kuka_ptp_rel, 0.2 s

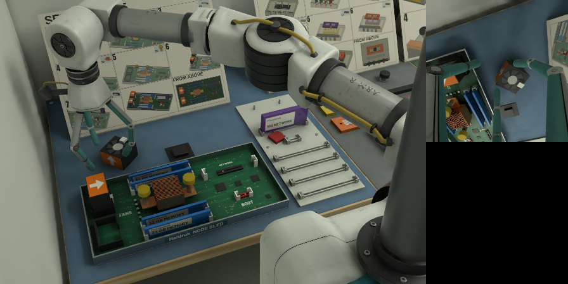R joints 102 -17 -99 35 -80 88 -82, 611 242 896, 2 -1 -100, 69 -72 2, 76, tips 0 -44 200, 38 22 200, -38 22 200. Torso joints 273. Camera -167 242 1575, 71 -23 -66, -33 -94 -2

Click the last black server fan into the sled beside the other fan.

PTP_REL {A1 -1.47, A2 -0.45, A3 -0.36, A4 -1.36, A5 -0.04, A6 -0.27, A7 -1.00}
GRIP(76.2)
